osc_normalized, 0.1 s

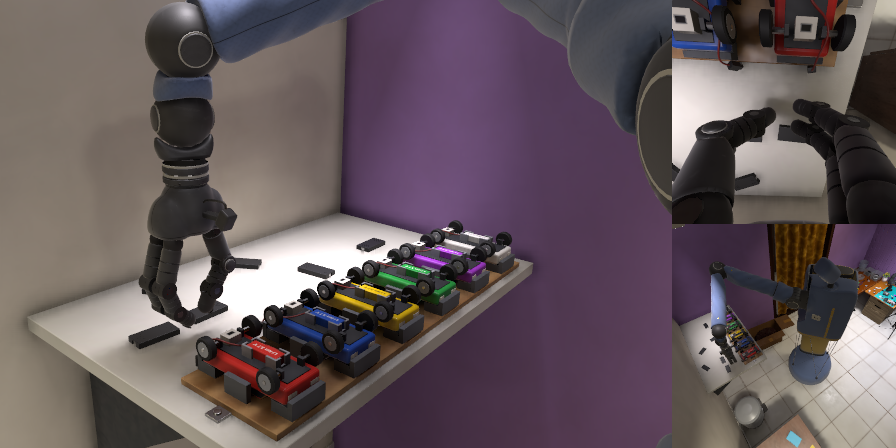R 527 -638 865, -1 1 -100, 65 76 0, 20, tips 0 -22 176, 15 21 178, -15 20 178. Base. Camera 356 108 1231, -4 -95 -31, -100 3 3

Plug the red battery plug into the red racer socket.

[0.061, 0.069, 0.000, 0.000, 0.000, 0.000, 0.61, 0.000, 0.000, 0.000, 0.000, 0.000, 0.000, 0.000, 0.000, 0.000, 0.000, 0.000, 0.000]
